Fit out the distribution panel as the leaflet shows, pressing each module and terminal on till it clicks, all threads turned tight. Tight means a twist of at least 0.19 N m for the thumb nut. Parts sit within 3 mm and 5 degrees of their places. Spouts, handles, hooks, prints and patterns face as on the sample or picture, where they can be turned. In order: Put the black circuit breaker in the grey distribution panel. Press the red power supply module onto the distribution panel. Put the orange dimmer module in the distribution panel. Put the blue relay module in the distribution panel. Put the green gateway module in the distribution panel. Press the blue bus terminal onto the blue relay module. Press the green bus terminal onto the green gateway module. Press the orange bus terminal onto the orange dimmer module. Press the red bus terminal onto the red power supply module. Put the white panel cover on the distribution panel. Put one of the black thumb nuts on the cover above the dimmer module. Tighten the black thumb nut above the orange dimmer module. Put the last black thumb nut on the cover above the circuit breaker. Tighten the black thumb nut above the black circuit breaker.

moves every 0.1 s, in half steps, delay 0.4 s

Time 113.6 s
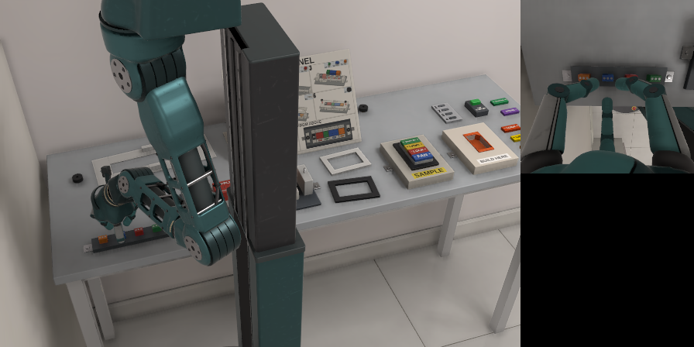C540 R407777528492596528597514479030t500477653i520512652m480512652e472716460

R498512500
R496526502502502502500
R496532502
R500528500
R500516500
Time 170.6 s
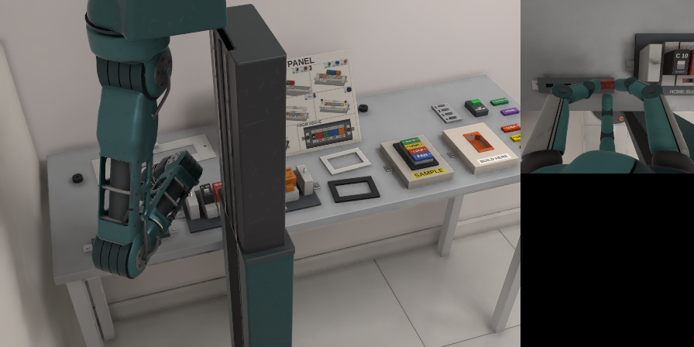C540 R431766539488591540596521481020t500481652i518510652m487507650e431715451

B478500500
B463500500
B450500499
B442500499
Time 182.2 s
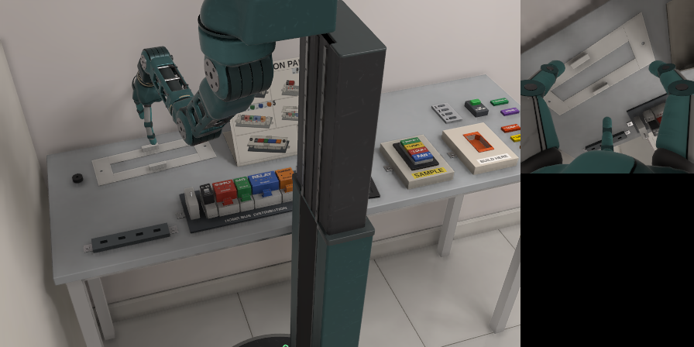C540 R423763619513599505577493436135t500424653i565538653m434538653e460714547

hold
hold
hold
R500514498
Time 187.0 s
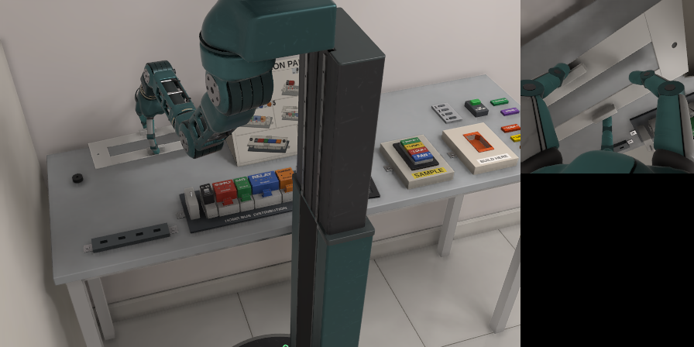C540 R425766617513599506576494436105t500431652i540523653m442534652e462722544

R588492419498510498500m517487501
R597498429t500514501m517487501
R604502440496502500500m517487500
R608508448496498502500t500513501i501501500m516488501
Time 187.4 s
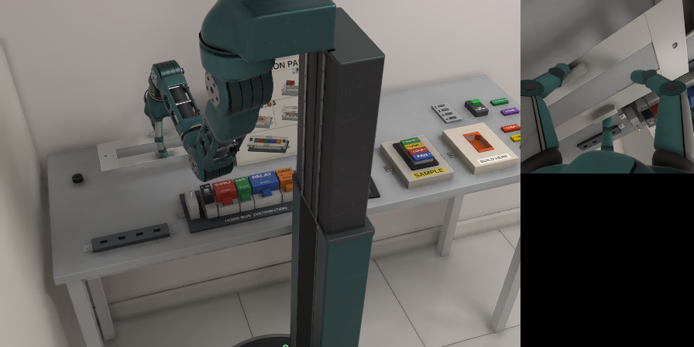C540 R437762599515599504570492429106t500431652i541524653m441534652e470732530

R611510454498496502500t501512501i502501500m515488501
R613510455500496502500i503502500m514489501
R613510459500496502500t501511501m513489501
R606510464500496502500t501512501i501501500m514488501
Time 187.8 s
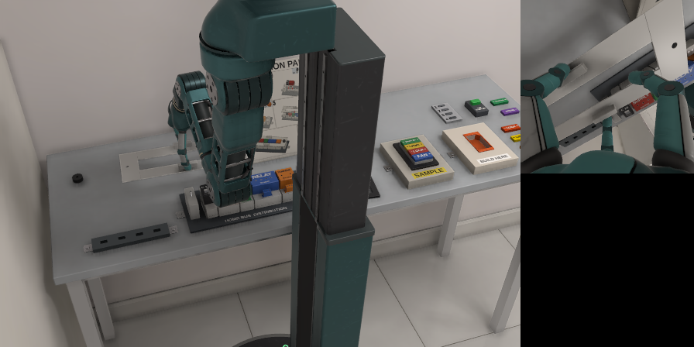C540 R457761585515599502568491427104t500431652i539523653m441534652e481738516

R596510469502496500500t501514501i498499500m516487500
R576508474i497498500m517486500
R555506480m517486500
R531502490500500500500t501514501m517486500
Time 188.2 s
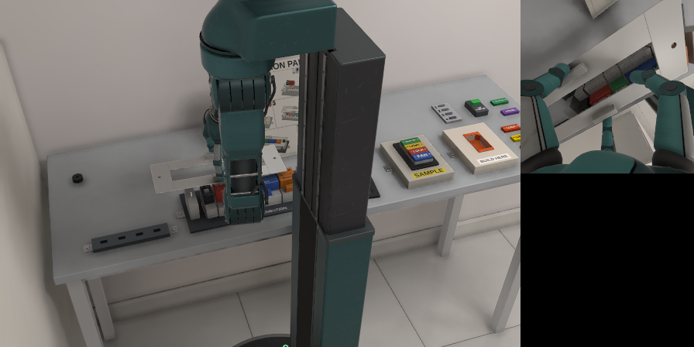C540 R480764576513599503571493429107t500431652i542524653m441534652e487740505

Rt501514501i501500500m515487501
Rt501513501i502501500m514487501
Rt501511501i503502500m513488501
R500498500t501511501i503502500m512488501
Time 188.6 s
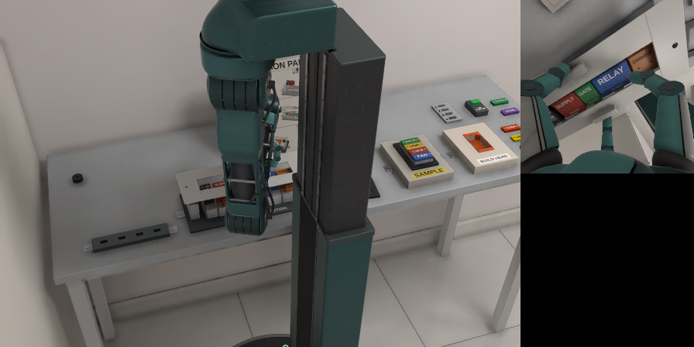C540 R494765571513599504572494430104t500431652i539523653m442534652e488740500

R500500500500500498500t501512501i502501500m513487501
R498502498500500496500t501514501i498499500m515486500
R496506498t501514501i497498500m516485500
R498506498t501514501m516485500
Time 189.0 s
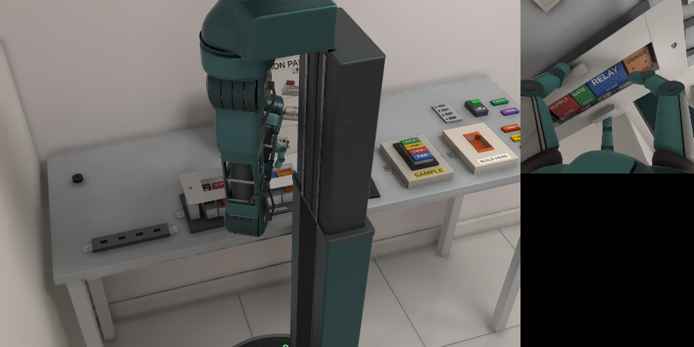C540 R495765571513599504572493430106t500431652i541524653m441534652e488740500

R500506500t501514501m516485500
R500506500t501514501m515485500
R500508500t501513501i501501500m514486501
R500508500t501512501i502501500m513487501
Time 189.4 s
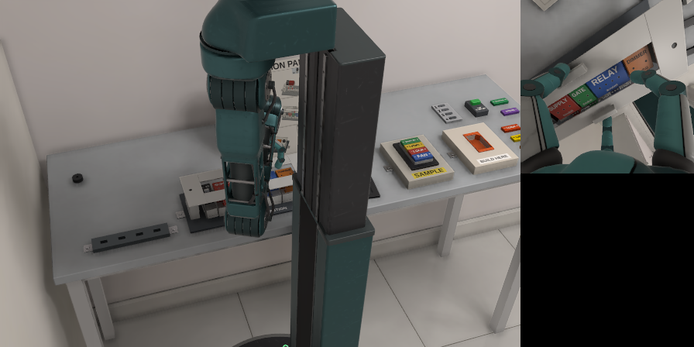C540 R495766571515599504571492431105t500431652i540523653m442534652e487740499

R500506500t501511501i503502500m512487501
R500506500t501511501m511487501
R500508498t501512501i501500500m513486500
R500508498t501514501i498499500m515485500
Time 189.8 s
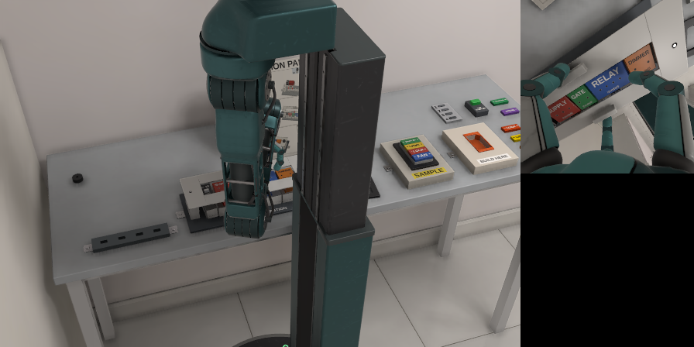C540 R495768571515599504571492430105t500431652i539523653m442534652e487740498

R500510498t501514501i497498500m516484500
R500512500t501514501m516484501
R500514500t501514501m516484501
R500512498t501513501i501500500m514485501
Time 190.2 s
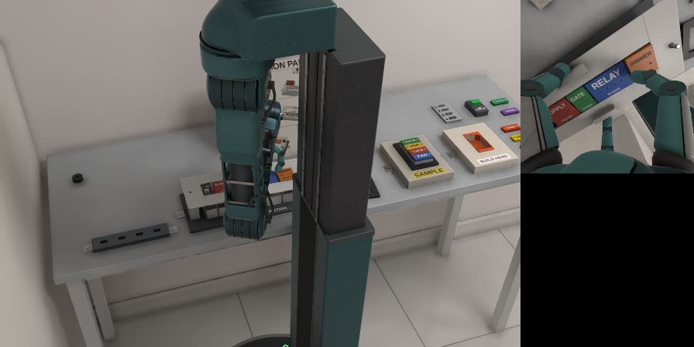C540 R495769571515599504571492430107t500431652i542524653m441534652e487740498

R500512498t501512501i502501500m513486501
Rt501511501i504502500m511487501
Rt501510501i504502500m510487501
R500506498t501510501m510488501
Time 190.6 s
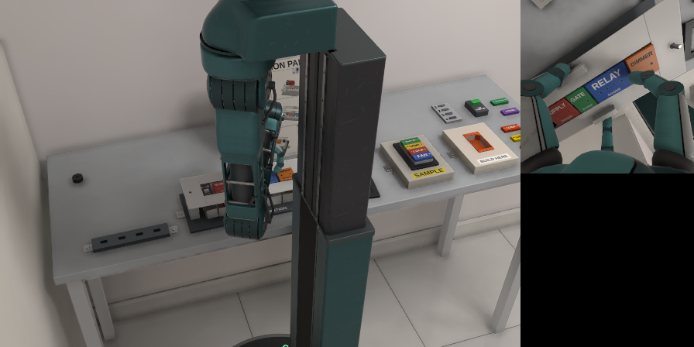C540 R495770571514599504572493431105t500431652i539523653m441534652e487740498

R500500496t501512501i499500500m513486501
R500494498t501514501i496498500m516484501
R500490498t501514501m516484501
R500486500t501514501m516484501
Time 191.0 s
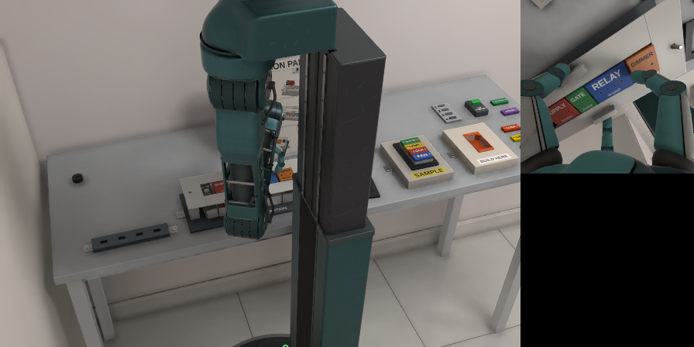C540 R495770571514599504572493431108t500431652i543525653m441534651e487740498

R500482500t501513501m515484501
R500482500t501512501i501501500m513485501
R500482500t501511501i503502500m511486501
R500486500t501510501i504502500m510487501
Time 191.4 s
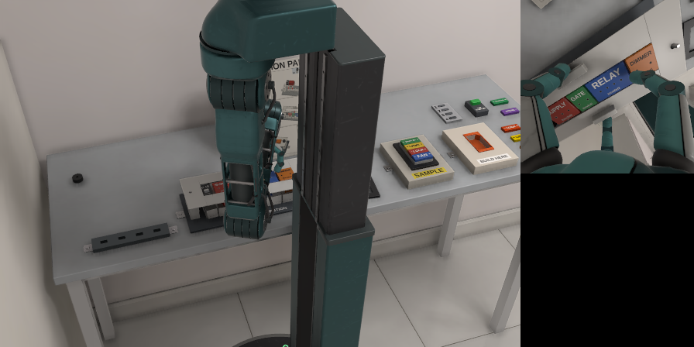C540 R495768571515599504571492431105t500431652i540523653m441534652e487740498

Rt501509501i504502500m510488501
Rt501510501i501501500m511487501
Rt501514501i497498500m515485501
Rt501515501m516484501
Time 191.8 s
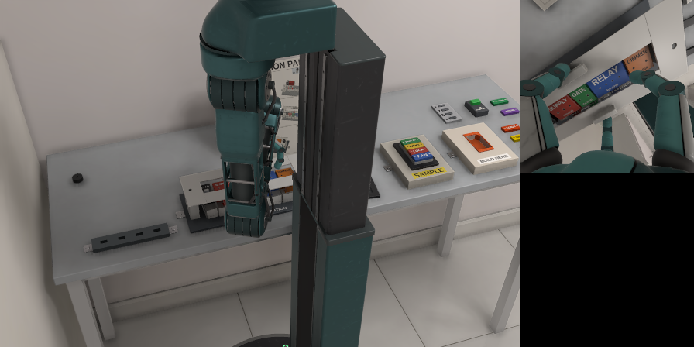C540 R495765571515599504571492431107t500431652i541524653m441534652e487740500

R500500500t501514501i496498500m516484501
R500504500t501514501m516484501
R498508500t501514501m515484501
R498508498t501513501i501500500m514485501
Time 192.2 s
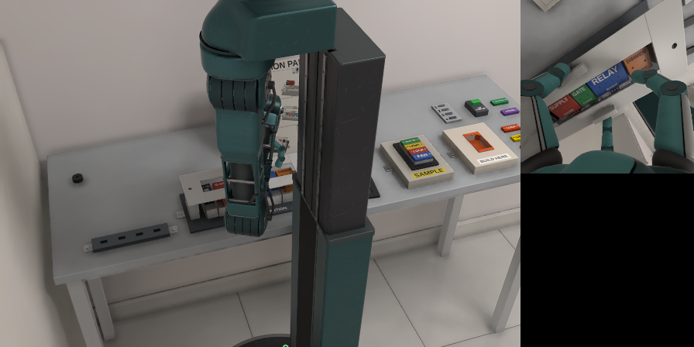C540 R495765571515599504571492430106t500431652i541524653m441534652e487740500

R500506500500500500500t501512501i502501500m512486501
R500506500t501511501i504502500m511487501
R500508500t501510501i504502500m510488501
R500508498t501510501m510488501
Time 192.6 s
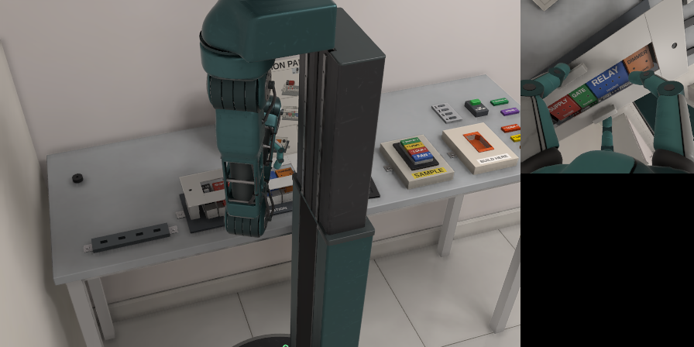C540 R494767571515599504571492430105t500431652i539523653m441534652e487740499

R500508500t501514501i498499500m514485501
R500506500t501515501i496498500m516484501
R500508500t501514501m516484501
R500508498t501514501m516484501
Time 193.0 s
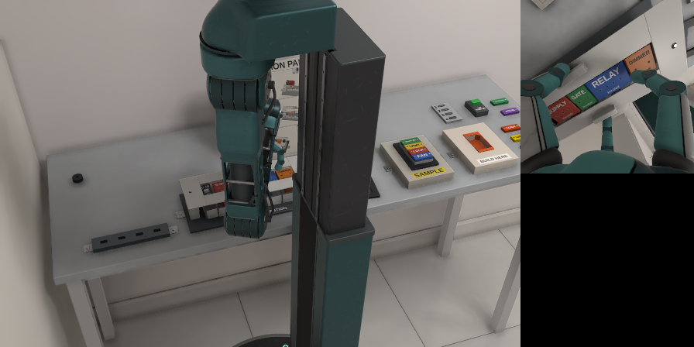C540 R494768571515599504571492430108t500431652i543525653m441534652e487740498

R500510498t501514501m515484501
R500512498t501513501m515484501
Rt501512501i501501500m513485501
R500512498t501511501i502501500m512486501
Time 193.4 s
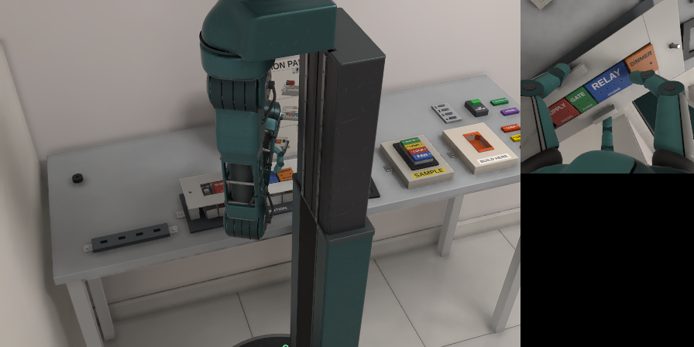C540 R494770571515599504571492430105t500431652i539523653m441534652e487740498

Rt501510501i503502500m511486501
Rt501510501i503502500m511487501
Rt501510501m511487501
R500508498t501512501i499500500m513485501
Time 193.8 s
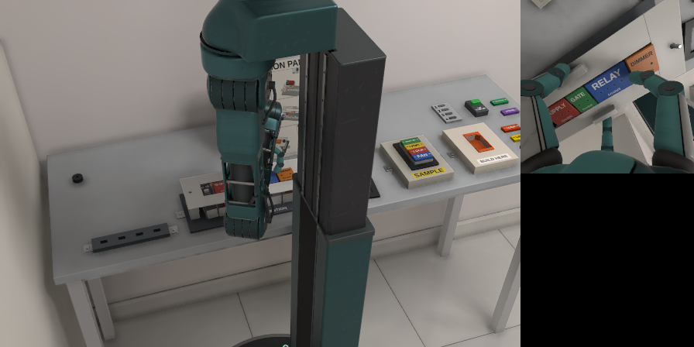C540 R495770571514599504572492431106t500431652i541523653m441534652e487740498

R500500498t501514501i497498500m515484501
R500494498t501514501i496498500m516483501
R500490498t501514501m516483501
R500486500t501513501i499499500m515484501
R500482500t501512501i502501500m513485501
R500482500t501511501i503502500m511486501
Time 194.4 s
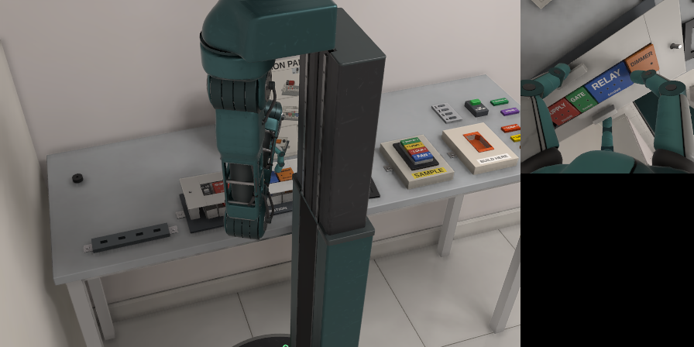C540 R495770571515599504572492431105t500431652i540523653m441534652e487740498

R500482500t501509501i505503500m510488501
R500486500t501509501m510488501
Rt501510501i501501500m512487501
Rt501514501i497498500m515485501
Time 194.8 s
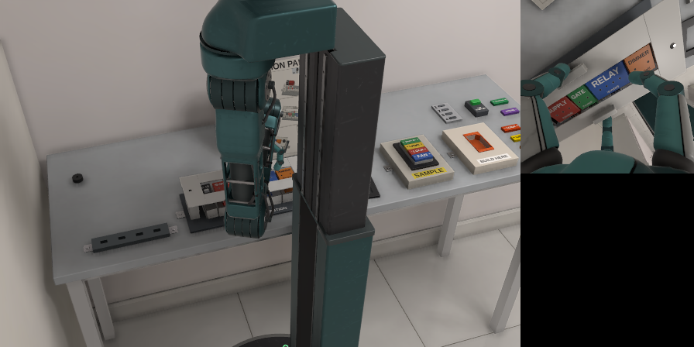C540 R495767571515599504571492430106t500431652i540523653m441534652e487740499

Rt501515501i495497500m516484501
Rt501514501m516484501
R498500500500500498500t501514501m516484501
R498502500500502494500t501514501m516484501
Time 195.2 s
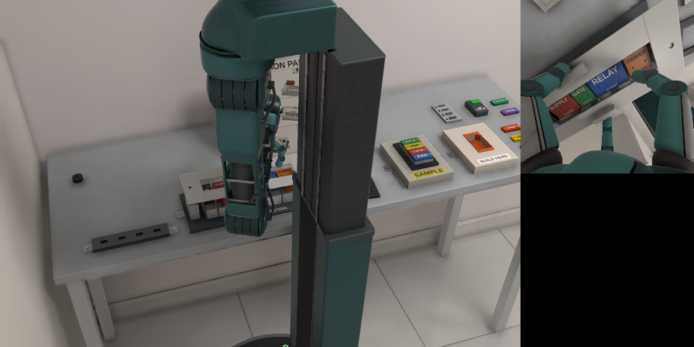C540 R495765571515599504571492430108t500431652i543525653m441534652e487740500

R498504498502502494500t501513501i501501500m514485501
R500506498t501512501i503502500m512486501
R500508500t501510501i504503500m510487501
R500508500t501510501i505503500m509488501
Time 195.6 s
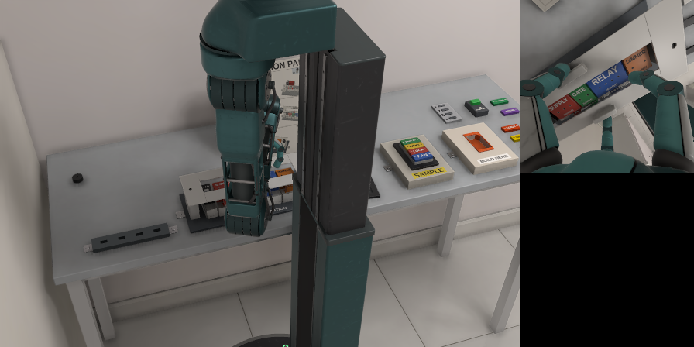C540 R494766571517598504571490430104t500431652i539522653m442534652e487740500

R500506500t501511501i502501500m511487501
R500506500t501514501i497498500m515485501
R500508498t501515501m516484501
R500508498t501514501i496498499m516484500
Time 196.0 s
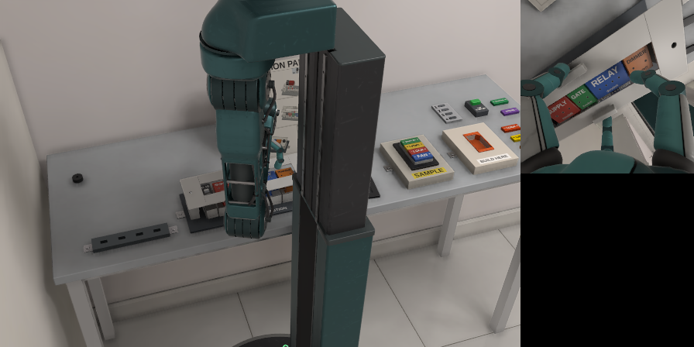C540 R494767571519598505570490430107t500431652i542524653m441534652e487740498

R500508498t501514501m516484500
R500508500t501514501i499499500m516484500
R500508500t501513501m515484500
R500512500t501513501i502501501m513485501
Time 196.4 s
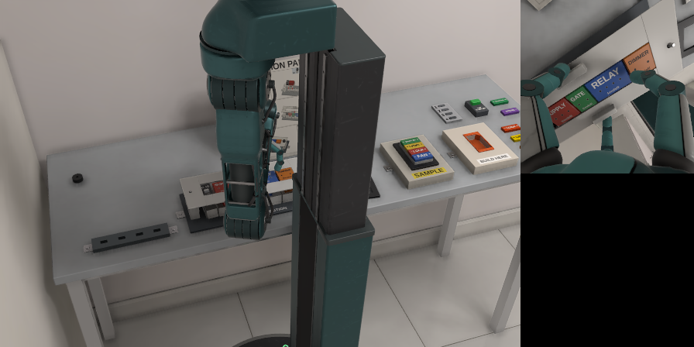C540 R494769571519598505570490430105t500431652i540523653m441534652e487740497

Rt501512501i503502500m512486501
Rt501510501i504502500m511487501
Rt501509501i504502500m510488501
Rt501510501i502501500m511487501
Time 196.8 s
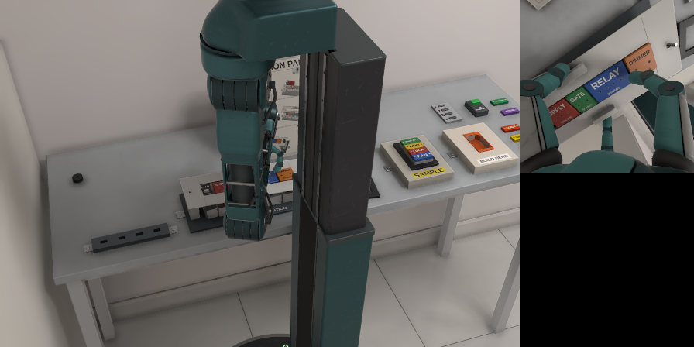C540 R494769571518598505571491430105t500431652i539523653m441534652e487740497

Rt501513501i498499500m515485501
R498504500t501515501i495497500m516484501
R498488500t501514501m516484501
R500484500t501514501m516484501
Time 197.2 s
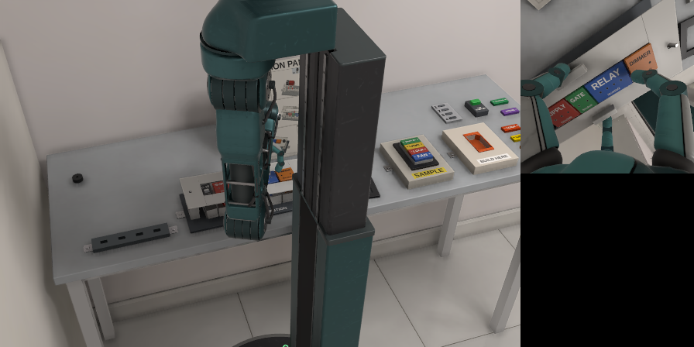C540 R495770571518598504571490430108t500431652i543525653m441534652e487740497

R500482500t501513501i500500499m515484501
R500484500t501512501i502501500m513486501
R500484500t501511501i504503500m510487501
R500482500t501510501i505503501m510488501
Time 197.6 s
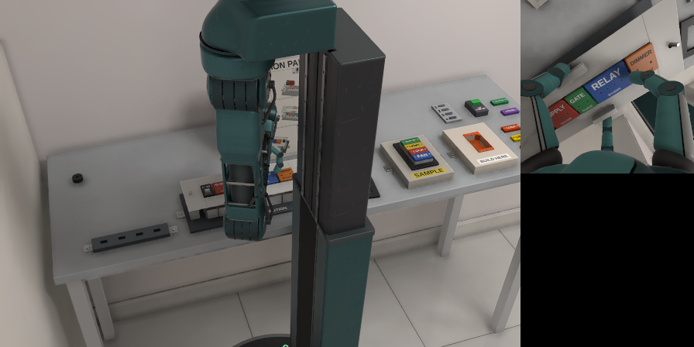C540 R494769571519598505571490430104t500431652i539522653m442534652e487740497

R500482500t501510501m509488501
R500486500t501512501i499500500m513486501
Rt501515501i496498499m515484501
Rt501515501i495497499m516484501
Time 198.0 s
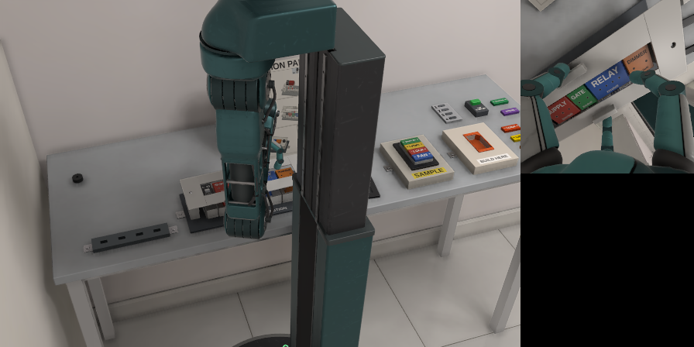C540 R494766571519598505570490430107t500431652i542524653m441534652e487740498

Rt501514501m516484501
Rt501514501m516484500
R492494501t501514501m515484500
R482488503t501513501i501501500m514485500
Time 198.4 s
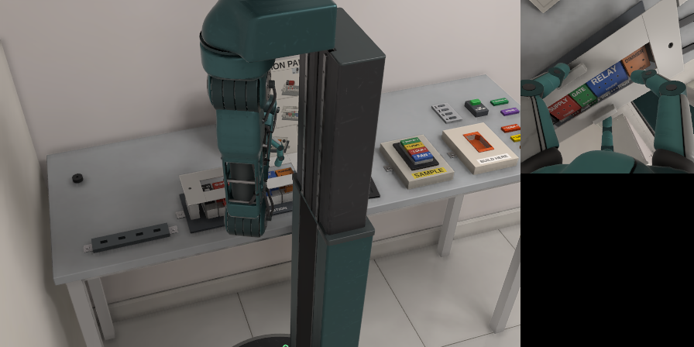C540 R494765571519598505570490430105t500431652i540523652m441534652e487740499

R459488511498500500500t501512501i503502501m512486501
R431492517498502500500t501511501i504502501m510487501
R407496523498504500500t501510501i504503500m509488501
R394496526500504500500t501511501i502501500m510487501
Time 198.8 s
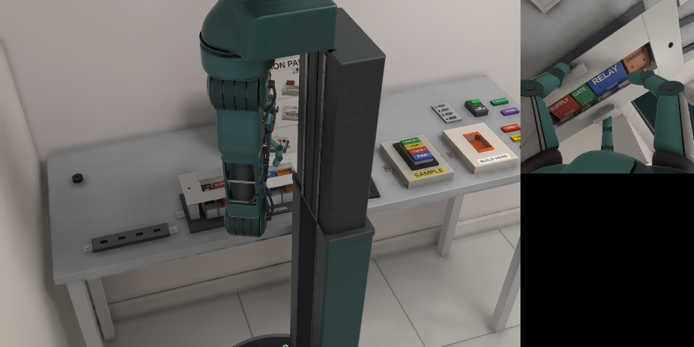C540 R493764571519598505570490430104t500431652i539522652m442534652e487740500

R388494528500504500500t501514501i498499500m514485501
R386494531502504500500t501515501i496498499m515484500
R386496535502504500500t501514501m516484500
R389498538502504500500t501514501m516484500
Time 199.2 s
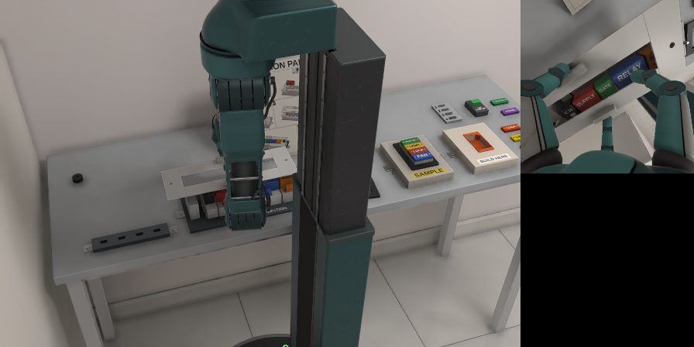C540 R476763575520598503569488428108t500431652i543525653m441534652e486740506

R395500548502500502500t501514501i499499500m515484500
R402504559502496506500t501514501i500500501m514484501
R423510564501492508500t501513501m513485501
R446518560499492508500t501512501i502501501m512485501
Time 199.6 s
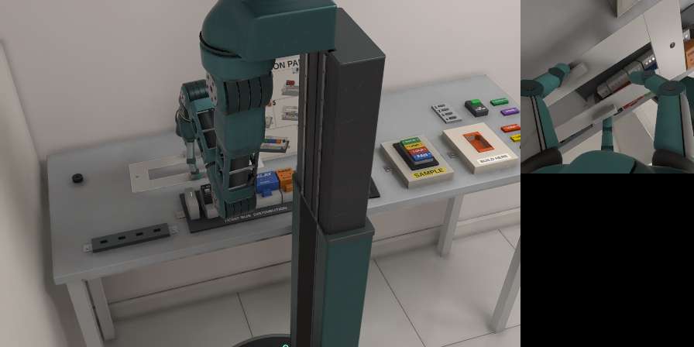C540 R453763583522598503566487426105t500431652i539523652m442534652e477737517

R471530544499494508500t501511501i503502500m511486501
R490546523t501511501m510487501
R500556504t501511501m510487501
R502560498t501513501i499499500m513485501
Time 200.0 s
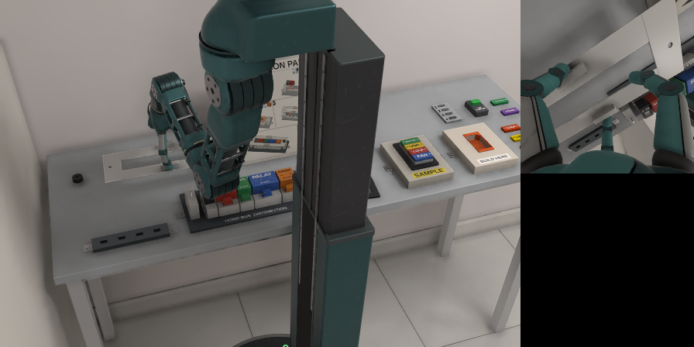C540 R436765595519598504569489429105t500431652i540523653m442534652e469732528

R502554498t501515501i497498500m515484501
R502544500t501514501m515484500
R502528500t501514501m515483500
Rt501514501m515484500
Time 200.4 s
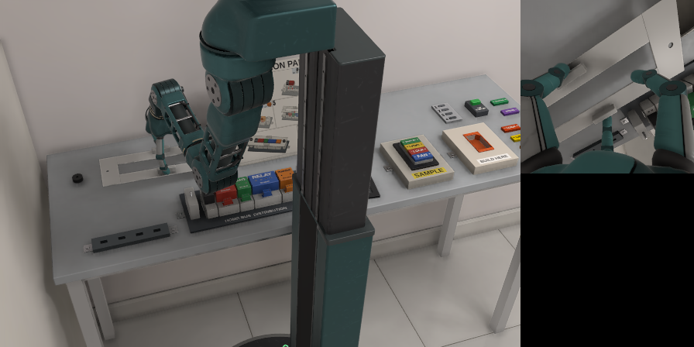C540 R435776598517598504570491430107t500431652i542524653m441534652e469732528

R500500500t501513501m513484501
R500496500500498500500t501512501i501501500m512485501
Rt501512501i502501500m511486501
Rt501511501i503502500m510487501
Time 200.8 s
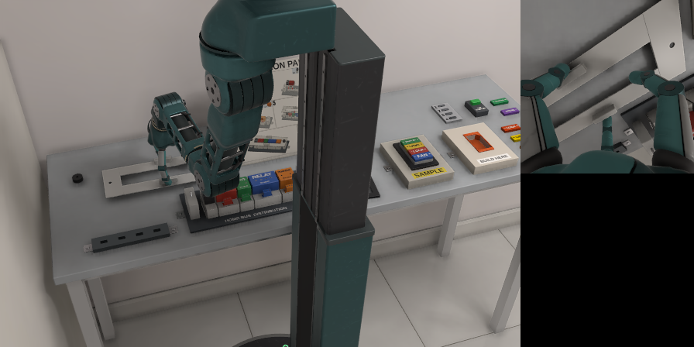C540 R435783598517599504570491430105t500431652i539523653m442534652e470733527

R500502500t501510501i503502500m510488501
R500508500502500500500t501512501i501501500m512486501
R500512498502500498500t501515501i498499500m514484501
R500514498t501515501i496498499m515484500
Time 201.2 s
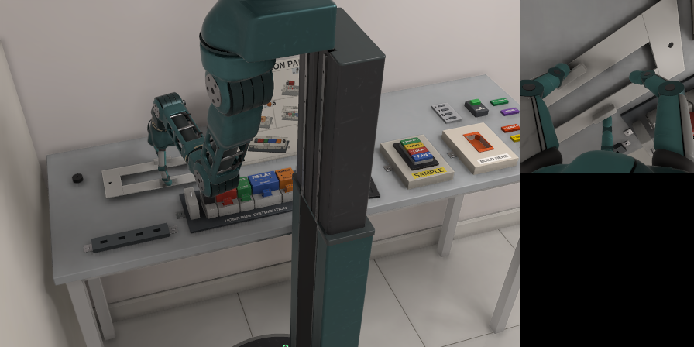C540 R435782598517598504571490430106t500431652i541524653m441534652e470733527

R498510498502500498500t501514501m515484500
Rt501514501i498499500m515483500
R500500500500500500500t501514501m514484500
Rt501513501i501501501m513485501
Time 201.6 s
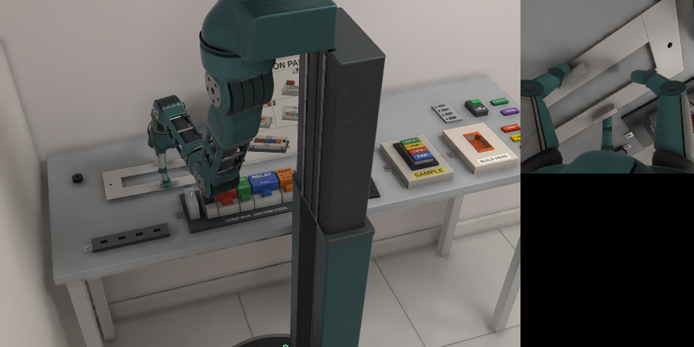C540 R435785598518598505571490430106t500431652i541523653m441534652e470733526

Rt501512501i502501500m511486501
Rt501506501i501501500m506493501
R500500498t500501500i499500500m501500500
Rt500499500i499500500m499500500
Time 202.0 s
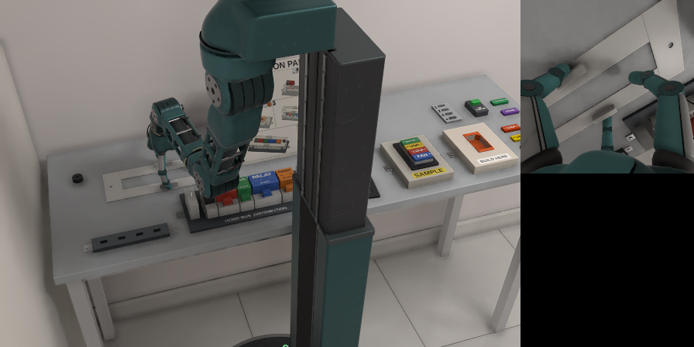C540 R435786598519598505571490430105t500431652i539523653m442534652e470733526

Rt500499500i501500500m499501500
Rt500498500i502501500m499501500
Rt500498500i503502500m498501500
Rt500495500i511506500m493504500
Rt500493500i520511500m490506500
Rt500497500i521512499m493504500
Rt500501500i514508499m499501500
Rt500504500m503498500
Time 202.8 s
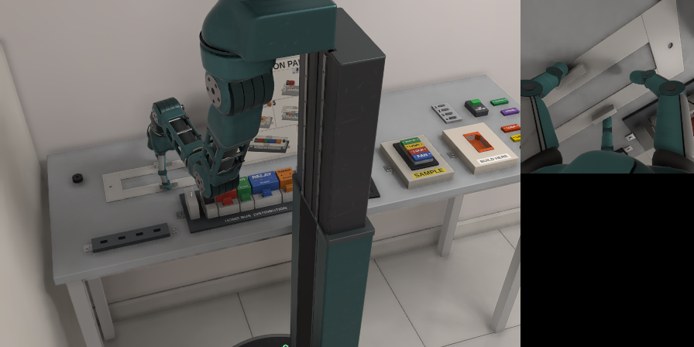C540 R435786598519598505571490430111t500427652i542524653m438536652e470733526

Rm504498501
R500492500m504498500
R500478500
R500458500t500500501m502499500
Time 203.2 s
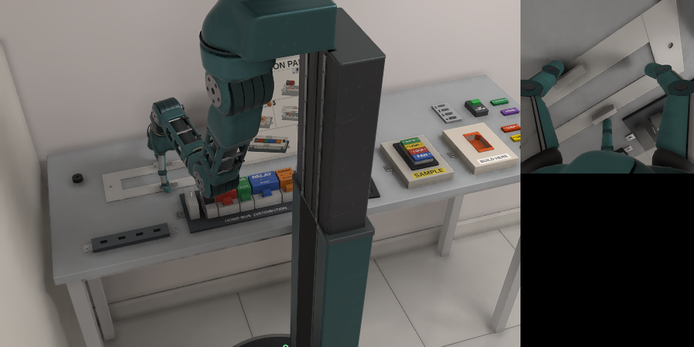C540 R435786598519598505571490430135t500424652i563536652m431540652e470733526

R500438502
R502426498500500498500t500505500i495497500m505497500
R507422491500500496500t500511500i490494500m510494500
R522438470501500490500t500511500i489494500m511494500
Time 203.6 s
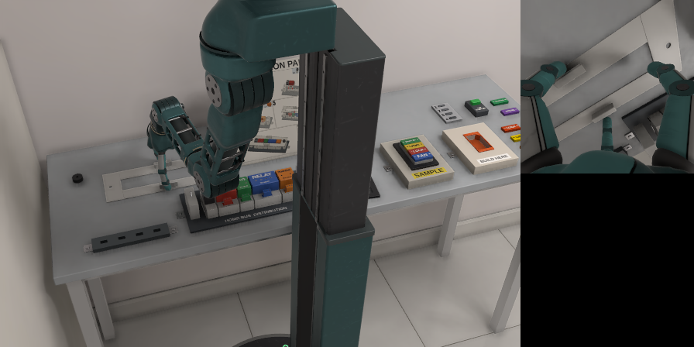C540 R435783598519598505571490430131t500426652i563537652m436537652e470733526

R542468441505502482500t500508500i489494500m511494500
R558490417506502475500t500505500i489494500m511494500
R565496409506500473500t500504500i489494500m511494500
R566494411506500473500t500506500i489494500m511494500
